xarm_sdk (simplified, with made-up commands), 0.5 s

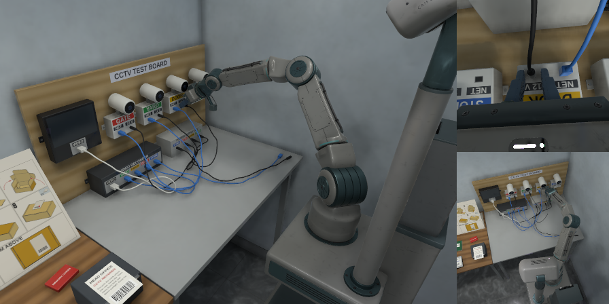R 810 -145 208, 77 2 -64, -3 100 0, 25. Base. Camera -84 785 717, 49 -71 -51, -81 -59 3
arm.set_servo_cartesian([810.5, -145.2, 208.3, -179.8, 50.1, -178.3])
arm.set_gripper_position(194)
base.move(0.0, 0.0, 0.0)

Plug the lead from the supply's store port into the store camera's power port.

arm.set_servo_cartesian([789.4, -147.1, 220.0, -179.7, 50.3, -179.2])
base.move(-0.3, 0.0, 0.0)
